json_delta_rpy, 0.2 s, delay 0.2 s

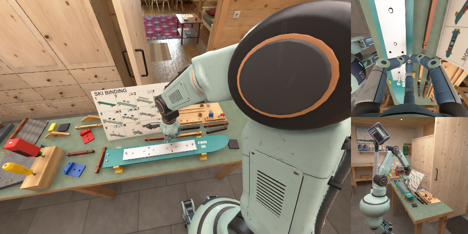R 360 178 117, 0 0 -100, 87 -50 0, 7, tips 0 -11 146, 10 5 147, -10 5 147. Base. Head -9 52. Camera 47 199 678, 61 -9 -78, -15 -99 0

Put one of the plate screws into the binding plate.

{"arm": {"position": {"x": -3.1, "y": -0.5, "z": -2.0}, "grip": 0.00}}
